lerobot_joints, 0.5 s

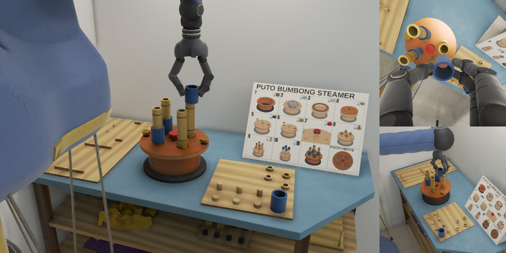R joints 100 29 -113 110 -71 2 -136, 699 -99 301, 0 0 -100, 58 -82 0, 38, tips 0 -31 176, 15 29 178, -15 30 178. Torso joints 904. Base. Camera -397 -613 696, 83 39 -40, 43 -90 0
{"j1.pos": 100.0, "j2.pos": 29.2, "j3.pos": -112.7, "j4.pos": 109.7, "j5.pos": -70.9, "j6.pos": 2.2, "j7.pos": -135.9, "grip.pos": 25, "thumb_x.pos": 0.0, "thumb_y.pos": -31.1, "thumb_z.pos": 176.1, "index_x.pos": 15.2, "index_y.pos": 29.3, "index_z.pos": 177.6, "middle_x.pos": -15.2, "middle_y.pos": 30.0, "middle_z.pos": 178.0, "t1.pos": 903.8, "forward.pos": 0.0, "left.pos": 0.0, "turn_left.pos": 0.0}

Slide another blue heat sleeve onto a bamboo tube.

{"j1.pos": 99.6, "j2.pos": 27.1, "j3.pos": -112.6, "j4.pos": 106.7, "j5.pos": -71.1, "j6.pos": 2.5, "j7.pos": -136.6, "grip.pos": 15, "thumb_x.pos": 0.0, "thumb_y.pos": -21.4, "thumb_z.pos": 173.4, "index_x.pos": 15.2, "index_y.pos": 22.4, "index_z.pos": 175.7, "middle_x.pos": -15.2, "middle_y.pos": 22.1, "middle_z.pos": 176.0, "t1.pos": 903.8, "forward.pos": 0.1, "left.pos": 0.1, "turn_left.pos": 0.0}
